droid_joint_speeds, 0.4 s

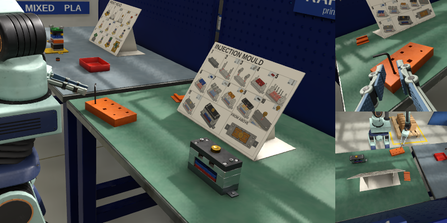R joints -105 60 -22 113 -49 61 158, 293 287 84, 84 -45 -31, -46 -89 5, 26. Torso joints 434. Base. Camera -150 -927 548, 52 76 -39, 84 -54 8

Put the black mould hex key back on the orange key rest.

[0.01, 0.01, -0.01, 0.01, -0.01, -0.02, 0.00, 0.81, 0.000, 0.000, 0.000, 0.000]
